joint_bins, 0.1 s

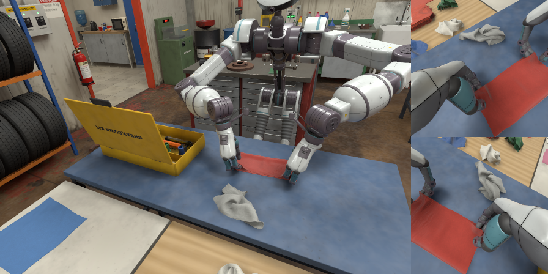R joints 87 26 -63 87 63 -83 49, 763 4 36, -44 16 -88, 90 16 -42, 24, tips 21 36 153, 30 80 154, 6 80 155. L joints 113 50 -103 91 90 -59 39, 751 227 37, -43 -16 -89, -90 14 41, 25, tips 21 -35 153, 30 -81 155, 6 -80 154. Torso joints 457. Base. Camera 1564 294 668, -76 -41 -51, -44 89 -7

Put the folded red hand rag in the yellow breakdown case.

128 128 128 127 128 128 127 54 128 127 128 128 129 128 128 129 128 128 128 128 128 128 128 128 54 128 129 128 128 127 128 128 126 128 128 128 128 128
